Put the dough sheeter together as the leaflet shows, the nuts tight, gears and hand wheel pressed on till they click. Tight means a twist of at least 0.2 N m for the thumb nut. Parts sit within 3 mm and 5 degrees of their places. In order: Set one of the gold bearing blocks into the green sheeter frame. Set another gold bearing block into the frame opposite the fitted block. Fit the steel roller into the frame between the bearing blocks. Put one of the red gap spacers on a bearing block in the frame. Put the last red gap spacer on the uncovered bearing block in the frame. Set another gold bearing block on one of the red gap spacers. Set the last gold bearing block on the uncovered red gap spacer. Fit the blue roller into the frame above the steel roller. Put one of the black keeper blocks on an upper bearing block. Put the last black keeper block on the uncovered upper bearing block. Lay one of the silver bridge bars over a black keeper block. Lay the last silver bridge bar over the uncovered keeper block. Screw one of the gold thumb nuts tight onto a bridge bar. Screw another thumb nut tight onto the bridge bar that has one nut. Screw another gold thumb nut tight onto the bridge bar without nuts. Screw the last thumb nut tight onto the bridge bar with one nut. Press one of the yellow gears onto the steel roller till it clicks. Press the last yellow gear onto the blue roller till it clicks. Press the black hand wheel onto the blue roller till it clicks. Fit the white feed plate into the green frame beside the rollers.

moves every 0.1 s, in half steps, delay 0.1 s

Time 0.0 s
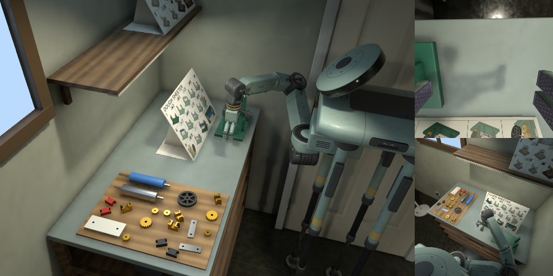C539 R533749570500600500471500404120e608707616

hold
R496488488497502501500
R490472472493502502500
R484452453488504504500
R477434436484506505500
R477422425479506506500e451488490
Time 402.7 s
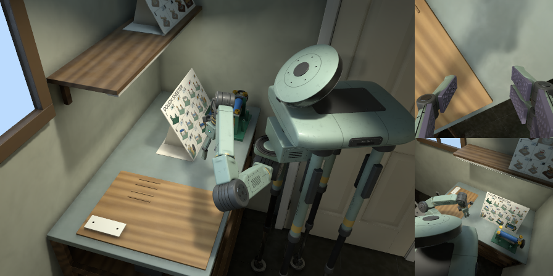C539 R509736515485599495573515566070e527716438

R442514401501474498500e621480464
R444512403501474498500e609466483
R442512403501474498500e592462495
R438512401501474498500e559476499
R437514405503474499500
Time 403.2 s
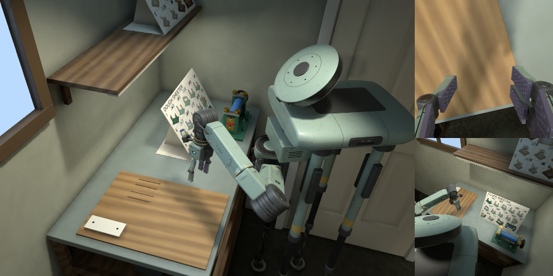C539 R494739488490599493556511582069e557711430

R435518405503474499500
R435518409501476498500
R433518410501476498500
R430520412501474498500
R430520412502474501500
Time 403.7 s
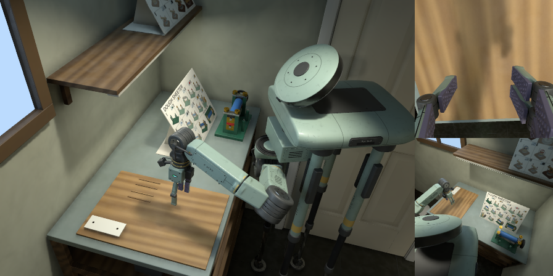C539 R476744460496600495533506594069e556714429

R430520413502476501500
R427520410502476501500
R425522414501476498500
R425522414501474498500
R425522414500474500500
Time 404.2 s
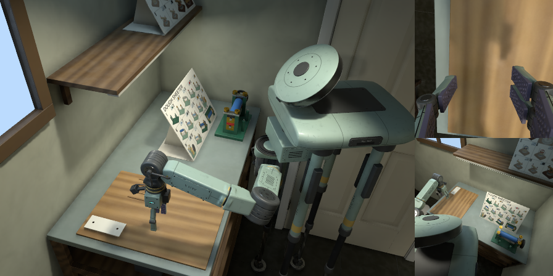C539 R460749439498600497514503599069e546716430

R425522414502476501500
R430520420502478501500
R432518425500478500500
R447516443500482500500
R462510462499488502500
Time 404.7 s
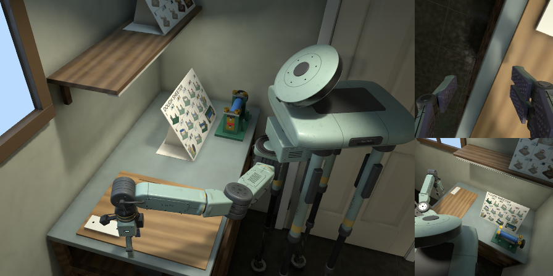C539 R442754416500600501491499600069e526719438

R477506480
hold
hold
hold
hold
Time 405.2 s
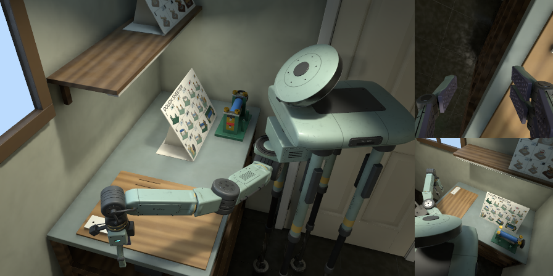C539 R437755411500600501486499599070e518719442

B501504495
B502510486
B504518475
B505525465
B506531458
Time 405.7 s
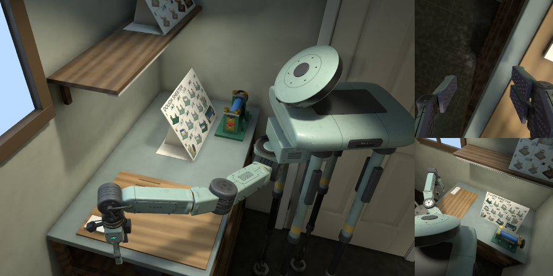C539 R433755415500600500490500599069e515719442

B508535452
B509538448
B509539445
R500500500 B509540444
B509537448
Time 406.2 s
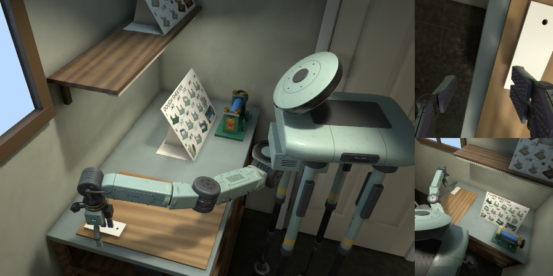C539 R415755432500600500508500600069e501719444

B508534452
B507530458
B505525465
B504519474
B502512484
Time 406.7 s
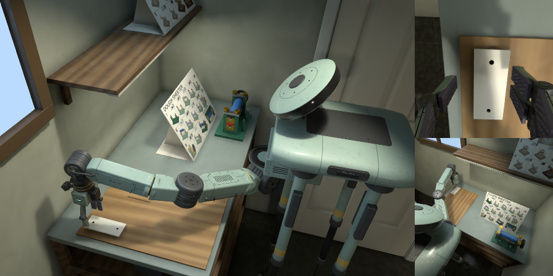C539 R400755451500600500525500597069e487719449

B501504494
hold
hold
hold
hold
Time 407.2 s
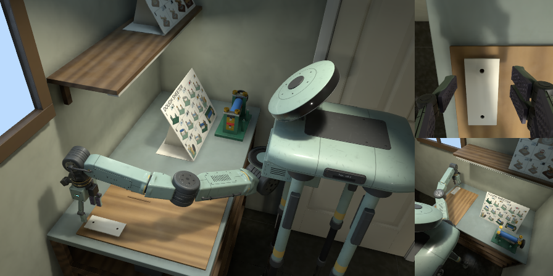C539 R399755454500600500528500596069e485719450

hold
R500502500
R501516498
R501534496
R501550496
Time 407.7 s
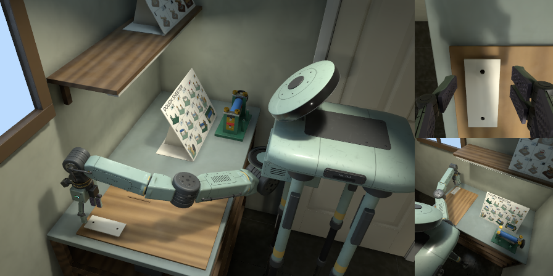C539 R399758454500600500528500596069e485720449

R501554496
R501546496
R500532500
hold
R500506500
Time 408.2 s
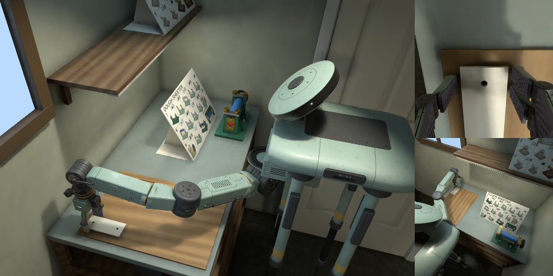C539 R399769453500600500528500596070e487726444

hold
R502500501500498500486
hold
R500498500
hold
hold
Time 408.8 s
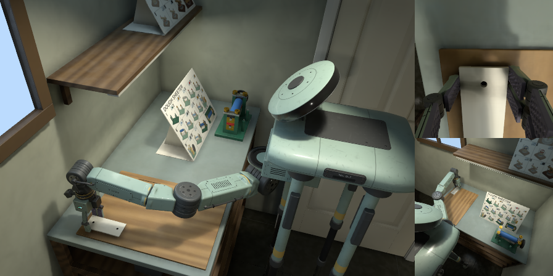C539 R399769453500600500527500596060e487726443

R500500500
hold
hold
R504482506
R513464513498502499500
R534456532498504499500
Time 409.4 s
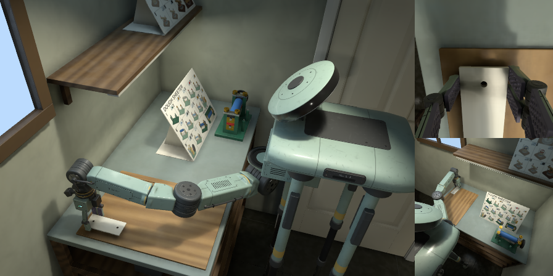C539 R399767454500600500527500596059e487726443

R552462553501506498500
R567470571501512498500
R573480577501516498500
R579486581503520499500
R577488580503520499500
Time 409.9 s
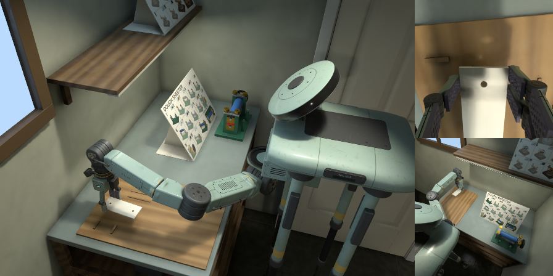C539 R415759470499600499536501593059e494720436

R580490583501520498500
R580488583501520498500
R577488580501520498500
R577488580501522496500
R579486581503522497500
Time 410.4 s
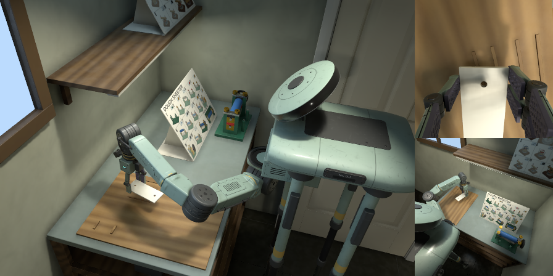C539 R435756492499600499553501585059e499718432

R579484581503522499500
R579484579501522498500
R579484579501522498500e484490522
R581484580501522498500
R581484580501522498500
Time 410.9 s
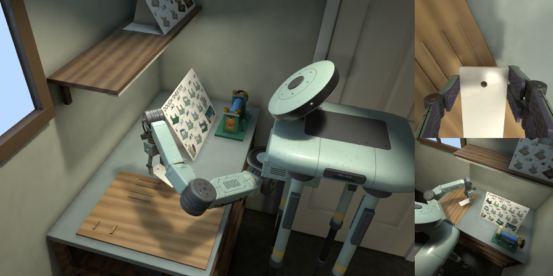C539 R456752513499600500569501572059e498714436

R581486580501522498500
R582486582501524498500
R579486579501522498500
R579486579503522499500
R577492578503522499500
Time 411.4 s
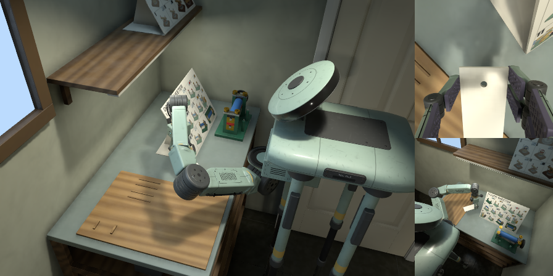C539 R477748535500600499582501557059e492708447

R577496580501522498500
R580498583501522498500e470484583
R576498582500522500500e461506592
R578496583502524501500e463508599
R577492578501526498500
